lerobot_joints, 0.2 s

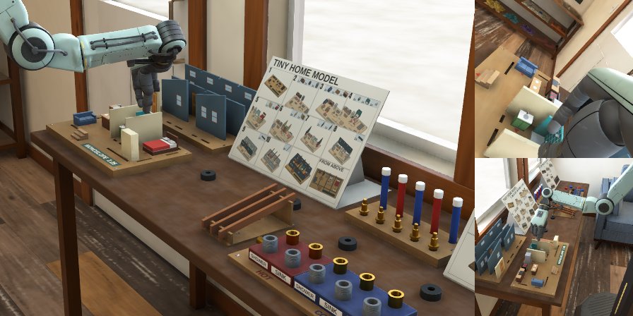R joints -52 22 73 45 -93 -87, 275 499 119, -10 9 -99, -78 61 13, 7, tips 19 38 149, 21 74 150, 7 53 89, -13 48 79. Torso joints 785. Base. Camera 1340 -1194 721, -39 85 -36, 91 42 2
{"j1.pos": -52.2, "j2.pos": 21.9, "j3.pos": 72.9, "j4.pos": 44.7, "j5.pos": -92.7, "j6.pos": -86.7, "grip.pos": 6, "thumb_x.pos": 19.4, "thumb_y.pos": 37.7, "thumb_z.pos": 149.1, "index_x.pos": 20.8, "index_y.pos": 74.4, "index_z.pos": 150.3, "middle_x.pos": 7.5, "middle_y.pos": 52.7, "middle_z.pos": 89.3, "ring_x.pos": -13.3, "ring_y.pos": 48.1, "ring_z.pos": 79.2, "t1.pos": 785.4, "forward.pos": 0.0, "left.pos": 0.0, "turn_left.pos": 0.0}

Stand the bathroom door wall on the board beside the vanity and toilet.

{"j1.pos": -54.1, "j2.pos": 20.6, "j3.pos": 75.6, "j4.pos": 44.2, "j5.pos": -88.0, "j6.pos": -80.1, "grip.pos": 6, "thumb_x.pos": 19.6, "thumb_y.pos": 37.7, "thumb_z.pos": 149.3, "index_x.pos": 20.5, "index_y.pos": 74.6, "index_z.pos": 150.3, "middle_x.pos": 7.9, "middle_y.pos": 52.4, "middle_z.pos": 89.0, "ring_x.pos": -13.3, "ring_y.pos": 48.1, "ring_z.pos": 78.8, "t1.pos": 785.4, "forward.pos": 0.0, "left.pos": 0.0, "turn_left.pos": 0.0}
